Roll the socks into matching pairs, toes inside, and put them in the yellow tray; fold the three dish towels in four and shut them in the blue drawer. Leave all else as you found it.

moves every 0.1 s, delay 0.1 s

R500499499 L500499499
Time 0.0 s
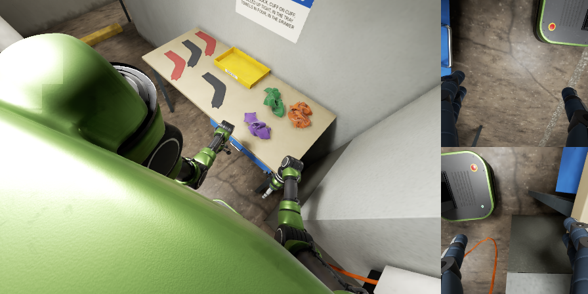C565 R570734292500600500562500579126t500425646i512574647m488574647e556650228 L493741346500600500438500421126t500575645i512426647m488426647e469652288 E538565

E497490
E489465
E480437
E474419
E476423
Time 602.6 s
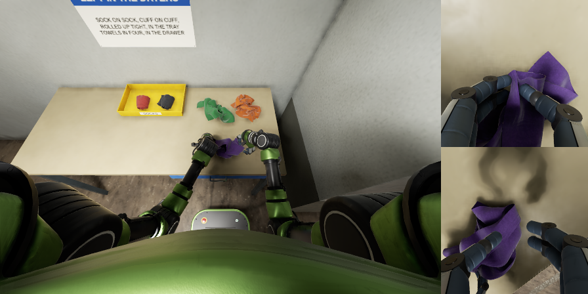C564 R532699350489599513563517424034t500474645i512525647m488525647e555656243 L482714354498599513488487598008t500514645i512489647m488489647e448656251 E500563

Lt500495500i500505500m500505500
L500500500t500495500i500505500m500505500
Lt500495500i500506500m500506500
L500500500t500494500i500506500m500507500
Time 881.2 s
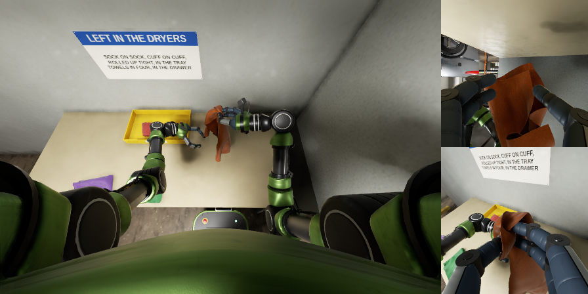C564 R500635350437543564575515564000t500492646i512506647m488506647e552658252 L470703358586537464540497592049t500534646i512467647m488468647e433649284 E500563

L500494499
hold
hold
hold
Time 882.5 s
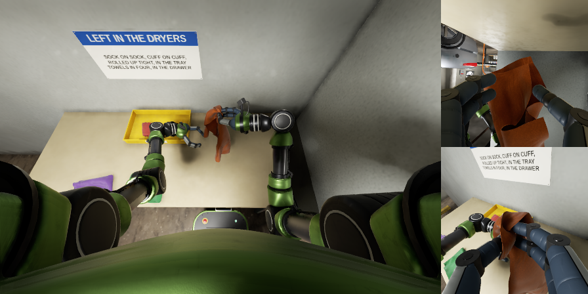C564 R500634350436543564575515564000t500492646i512506647m488506647e552658252 L470701358588532464538500593049t500534646i512467647m488468647e433649283 E500563

hold
hold
hold
hold
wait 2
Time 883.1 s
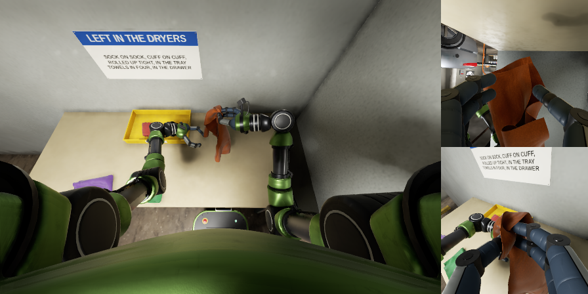C564 R500634350436543564575515564000t500492646i512506647m488506647e552658252 L470701358588532464538500593049t500534646i512467647m488468647e433649283 E500563

hold
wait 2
L503499499500501500500
L506499500500502500500
L511500501500504501500
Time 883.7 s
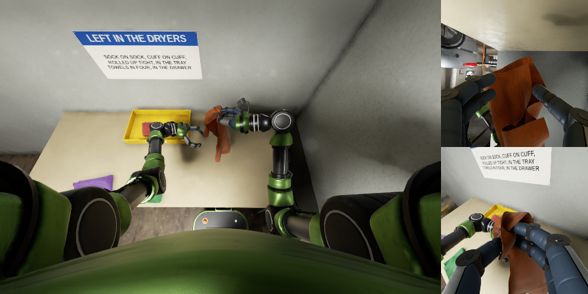C564 R500634350436543564575515564000t500492646i512506647m488506647e552658252 L470701358588532464538500593049t500534646i512467647m488468647e433649283 E500563

L515500502501505501500
L518501502501506502500
L519501502501507502500
L520500503501507502500
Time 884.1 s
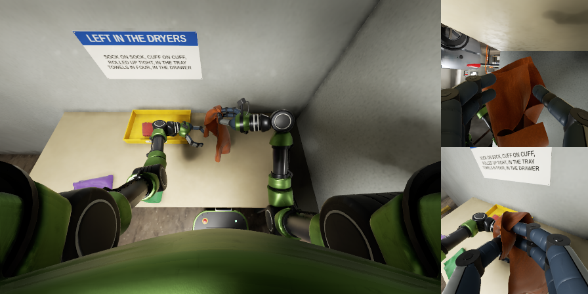C564 R500634350436543564575515564000t500492646i512506647m488506647e552658252 L474701358586533460542500591049t500534646i512467647m488468647e434648286 E500563

L520500503501507502500
L520500503501507502500
L519500502501507502500
L516500501501506501500
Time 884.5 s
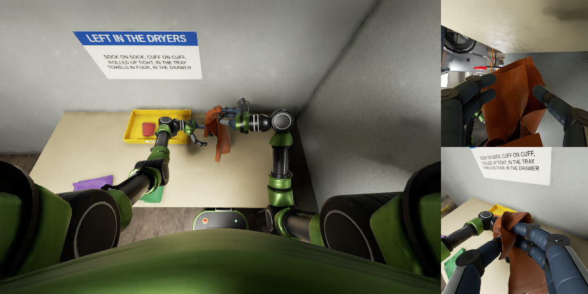C564 R500634350436543564575515564000t500492646i512506647m488506647e552658252 L480701359582535454549500587049t500534646i512467647m488468647e436645292 E500563

L513500501501504501500
hold
L505499500
R500499498
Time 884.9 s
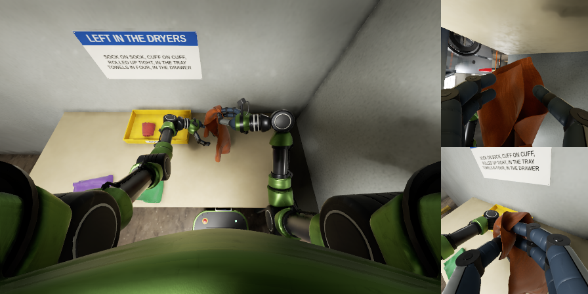C564 R500634350436543564575515564000t500492646i512506647m488506647e552658252 L484702360579537450554500584049t500534646i512467647m488468647e438642295 E500563

hold
hold
hold
L502500498
L505500497
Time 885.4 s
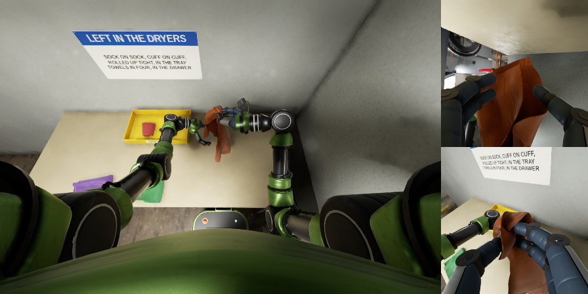C564 R500634350436543564575515564000t500492646i512506647m488506647e552658252 L485702360578537450554500584049t500534646i512467647m488468647e438642296 E500563

L509501496
L511501494
L514502493
L515503492
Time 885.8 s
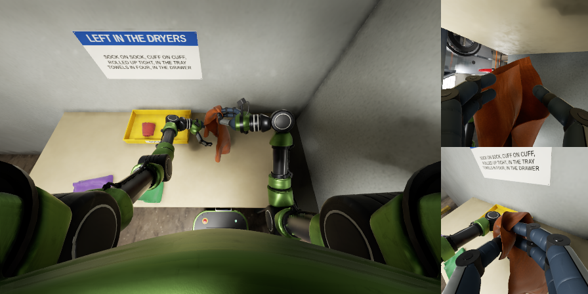C564 R500634350436543564575515564000t500492646i512506647m488506647e552658252 L487702359578537450554500584049t500534646i512467647m488468647e439643295 E500563

L515504491
L514504490
L513504490
L512504490
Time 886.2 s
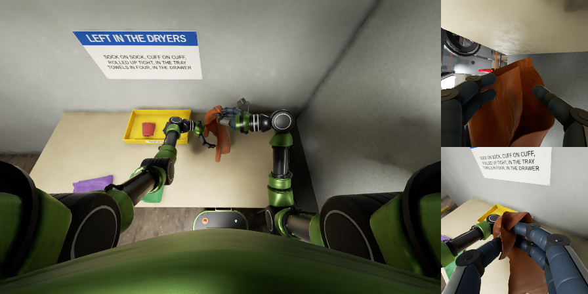C564 R500634350436543564575515564000t500492646i512506647m488506647e552658252 L492704357578537450554500584049t500534646i512467647m488468647e440645292 E500563

L510504491
L508504492
hold
hold
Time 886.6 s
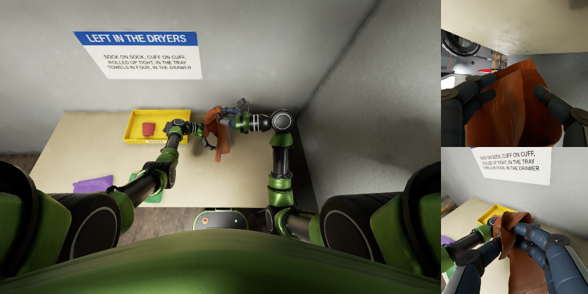C564 R500634350436543564575515564000t500492646i512506647m488506647e552658252 L495705354578537450554500584049t500534646i512467647m488468647e442646290 E500563

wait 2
Lt500496500i500504500m500504500
L500499498t500495500i500505500m500505500
Lt500495500i500505500m500505500
Lt500495500i500505500m500505500
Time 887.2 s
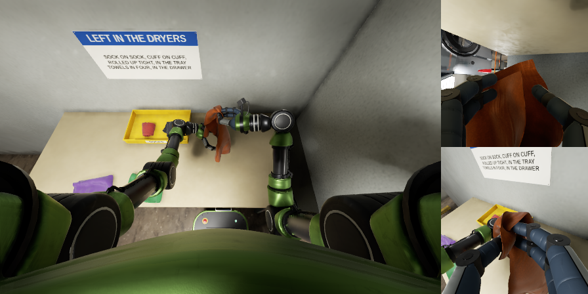C564 R500634350436543564575515564000t500492646i512506647m488506647e552658252 L495706354578537450554500584044t500531646i512469647m488470647e442646289 E500563

Lt500495500i500505500m500505500
Lt500495500i500505500m500505500
Lt500495500i500505500m500505500
Lt500495500i500505500m500505500
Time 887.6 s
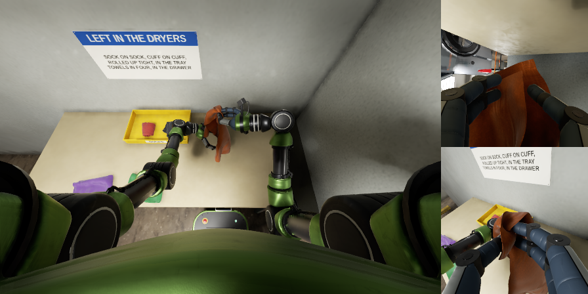C564 R500634350436543564575515564000t500492646i512506647m488506647e552658252 L495705354578537450554500584033t500525646i512475647m488476647e442647289 E500563

Lt500495500i500505500m500505500
Lt500495500i500505500m500505500
Lt500495500i500505500m500505500
Lt500495500i500505500m500505500
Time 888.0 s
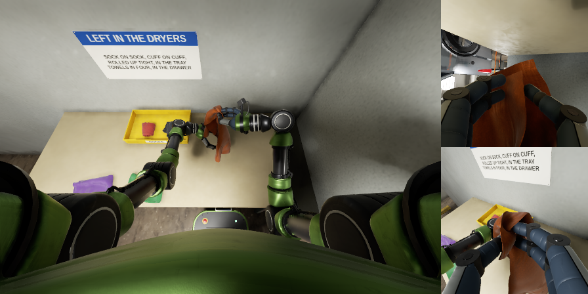C564 R500634350436543564575515564000t500492646i512506647m488506647e552658252 L495705354578537450554500584021t500520646i512481647m488481647e442647289 E500563

Lt500495500i500505500m500505500
Lt500495500i500505500m500505500
Lt500495500i500505500m500505500
Lt500495500i500505500m500505500
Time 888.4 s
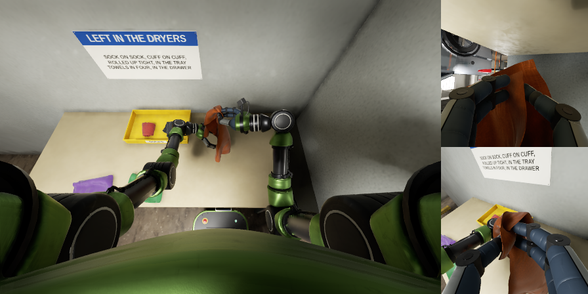C564 R500634350436543564575515564000t500492646i512506647m488506647e552658252 L495705354578537450554500584010t500514646i512486647m488487647e442647289 E500563

Lt500495500i500505500m500505500
Lt500495500i500505500m500505500
Lt500495500i500505500m500505500
Lt500494500i500506500m500506500
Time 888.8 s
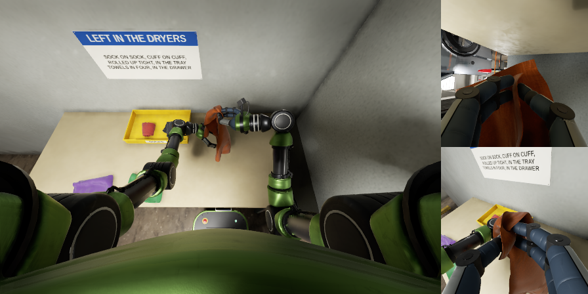C564 R500634350436543564575515564000t500492646i512506647m488506647e552658252 L495705354578537450554500584000t500508646i512491647m488492647e442647289 E500563

Lt500493499i500507499m500507499
Lt500498499i500508499m500507499
Lt500487494i500512495m500510495
Lt500478488i500518491m500517491
Lt500471483i500523487m500521488
Li500521488
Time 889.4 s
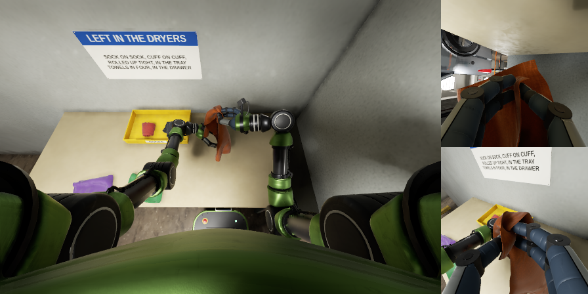C564 R500634350436543564575515564000t500492646i512506647m488506647e552658252 L495705354578537450554500584000t500507647i512494648m488496647e442647289 E500563

L500499498
Lt500475485
Li500519490
L499499498
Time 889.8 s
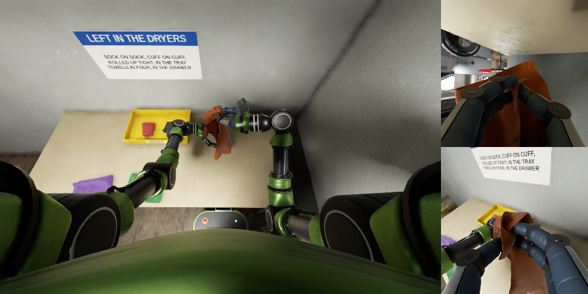C564 R500634350436543564575515564000t500492646i512506647m488506647e552658252 L495705354578537450554500584000t500505646i512496647m488496647e442647289 E500563

hold
L499499498
hold
hold
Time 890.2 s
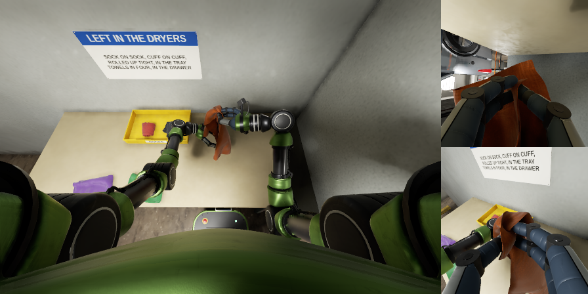C564 R500634350436543564575515564000t500492646i512506647m488506647e552658252 L495705354578537450554500584000t500505646i512496647m488496647e442647288 E500563

hold
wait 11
R502500499499502502500 L497498499502500501500
R505500499496504503500 L494496499505499503500
R508500500493507505500 L489493499508497505500
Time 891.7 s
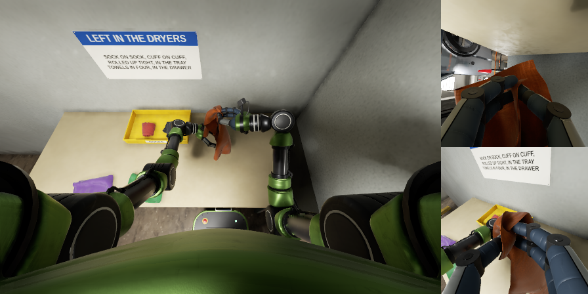C564 R500635350436543564575516564000t500492646i512506647m488506647e552658252 L495705354578538451554500584000t500505646i512496647m488496647e442647288 E500563

R511499500491510507500 L485490499511496506500
R514499500489512508500 L482487500513495507500
R516500501488514509500 L480484500514495508500
R517500502487515509500 L478482500515494508500
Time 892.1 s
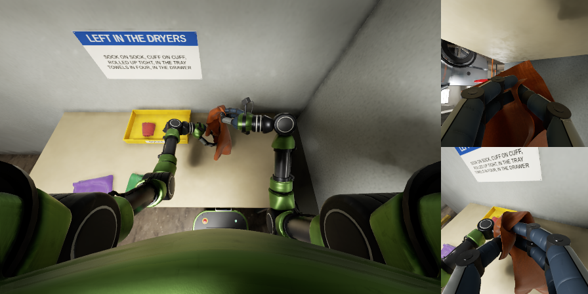C564 R503635351440545566580527554000t500492646i512506647m488506647e552659249 L490703354577548459550493586000t500505646i512496647m488496647e441651280 E500563

R517502502486516509500 L477482500516494509500
R518502502486515509500 L476481500516494509500
R519503502487515509500 L476480500516494509500
R520505502487515509500 L475479500515495508500
